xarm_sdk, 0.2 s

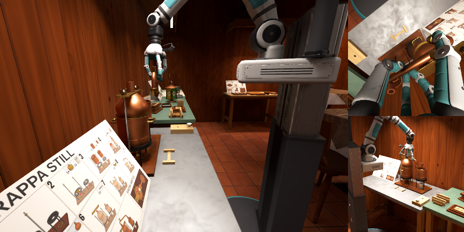R 547 122 409, -2 19 -98, 92 38 5, 14, tips 0 -17 147, 89 -29 145, 8 11 146, -8 11 146, -89 -29 145. Base. Camera 189 844 425, 33 -91 -26, -94 -34 -2
arm.set_servo_cartesian([546.8, 122.4, 409.3, 176.9, -10.5, 113.2])
arm.set_gripper_position(74)
arm.move_thumb(0.0, -16.7, 146.7)
arm.move_index(89.2, -29.1, 145.4)
arm.move_middle(8.4, 11.5, 146.1)
arm.move_ring(-7.6, 11.4, 146.0)
arm.move_little(-88.9, -29.3, 145.4)
base.move(0.0, 0.0, 0.0)

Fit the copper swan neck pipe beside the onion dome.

arm.set_servo_cartesian([582.4, 129.8, 449.1, 177.2, -12.3, 112.6])
arm.set_gripper_position(2)
arm.move_thumb(0.0, 2.9, 134.2)
arm.move_index(89.1, -29.2, 145.4)
arm.move_middle(7.4, -3.5, 138.2)
arm.move_ring(-5.6, -3.7, 138.0)
arm.move_little(-88.7, -29.3, 145.5)
base.move(0.0, 0.2, 0.0)
